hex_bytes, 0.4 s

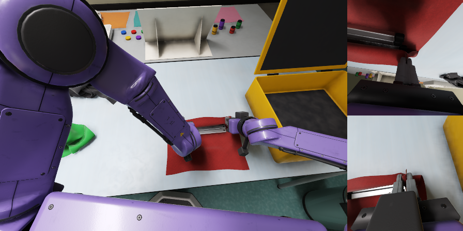R 234 550 327, -8 77 64, 99 1 10, 11. L 18 551 307, -6 76 64, -100 0 -9, 2. Base. Head 6 57. Camera 614, 0 84 54, 100 0 0

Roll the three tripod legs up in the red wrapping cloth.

800800800800800800F128068027FD800800800FA8800800800800800
